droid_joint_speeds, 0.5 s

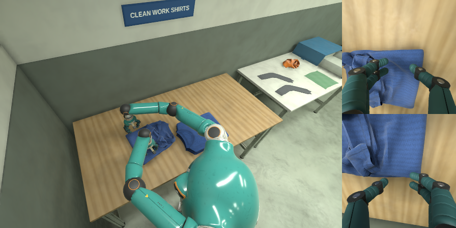R joints 76 50 -52 63 71 -98 -26, 584 -320 108, -3 -10 -99, 63 77 -10, 45, tips 0 -32 146, 12 31 147, -12 30 147. L joints 102 5 -81 67 -85 77 131, 403 -184 100, -4 -9 -99, 63 77 -10, 45, tips 0 31 146, 12 -31 147, -12 -31 147. Torso joints 475. Base. Camera 172 281 1099, 14 -63 -76, -96 -27 4

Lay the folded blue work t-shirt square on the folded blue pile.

[0.00, 0.01, 0.00, 0.01, 0.00, 0.00, 0.00, 0.64, 0.000, 0.000, 0.000, 0.000, 0.000, 0.000, 0.000, 0.000, 0.000, 0.00, 0.00, 0.00, 0.00, 0.00, 0.00, 0.00, 0.64, 0.000, 0.000, 0.000, 0.000, 0.000, 0.000, 0.000, 0.000, 0.000, 0.000, 0.083, 0.080, 0.000]
